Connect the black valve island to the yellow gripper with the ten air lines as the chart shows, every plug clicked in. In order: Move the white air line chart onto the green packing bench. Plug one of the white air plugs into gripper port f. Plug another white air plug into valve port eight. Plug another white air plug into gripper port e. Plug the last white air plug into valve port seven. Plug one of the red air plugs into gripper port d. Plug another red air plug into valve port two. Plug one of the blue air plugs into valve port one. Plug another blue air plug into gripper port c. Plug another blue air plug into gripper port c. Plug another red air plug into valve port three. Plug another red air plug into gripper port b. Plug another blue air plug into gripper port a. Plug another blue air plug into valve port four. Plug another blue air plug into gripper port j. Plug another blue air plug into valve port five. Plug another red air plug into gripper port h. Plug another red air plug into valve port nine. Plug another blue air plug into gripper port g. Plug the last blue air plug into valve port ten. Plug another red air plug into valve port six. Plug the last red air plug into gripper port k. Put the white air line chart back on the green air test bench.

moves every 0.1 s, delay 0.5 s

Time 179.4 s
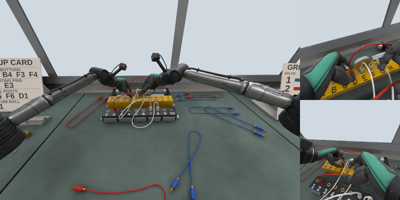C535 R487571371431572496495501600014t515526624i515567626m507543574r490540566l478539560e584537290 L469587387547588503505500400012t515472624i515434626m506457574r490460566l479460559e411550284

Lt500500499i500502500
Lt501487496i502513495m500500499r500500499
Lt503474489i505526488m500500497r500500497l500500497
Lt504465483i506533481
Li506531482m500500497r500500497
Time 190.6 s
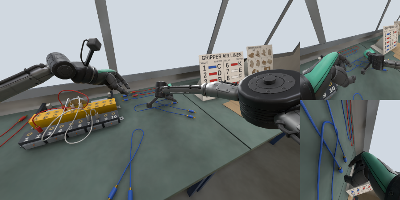C535 R535599389572567520473501596017t515525624i515570626m507543574r490540566l478539560e559533296 L473559349567574503504500400017t515476624i516430625m506457574r490460566l479461560e384545264

R500501500499500500500
Rt501499500
hold
Rt500503500i500497500
Rt500504500i500495500
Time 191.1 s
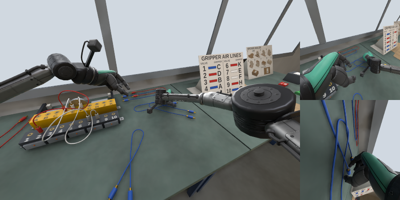C535 R535607389572567520473501596017t514525624i515569625m507543574r490540566l478539560e559540297 L473559349567574503504500400017t515476624i516430625m506457574r490460566l479461560e384545264

hold
Rt501504500i501494500
Rt501504500i501493499
Ri501493499
Rt500503500i501493499
Rt500504500
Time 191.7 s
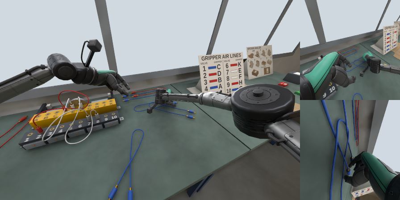C535 R535607389572567520473501596014t514527624i514568626m507543574r490540566l478539560e559540297 L473559349567574503504500400017t515476624i516430625m506457574r490460566l479461560e384545264

Ri500495500
R501501499t500504500i501495500
Rt500501500i500498500
Rt501506498i501492497m499500499r500500499l501500499
Rt501512496i502486495m500500497r500500497l501500497
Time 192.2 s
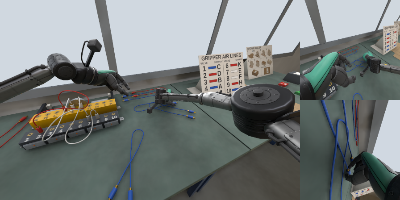C535 R535607389572567520473501596006t515532624i515562626m507543574r490540566l478539560e559540297 L473559349567574503504500400017t515476624i516430625m506457574r490460566l479461560e384545264

R501499500t502515495i503483494
R500490499i503485494m500500497r500500497l501500497
R500481497500502500500t501513496i502486495m500500497r500500497l501500497
R500482493500508500500t501508498i501492498m500500497
R500490488500513500500t501507498i501494498m500500497r500500497l500500498
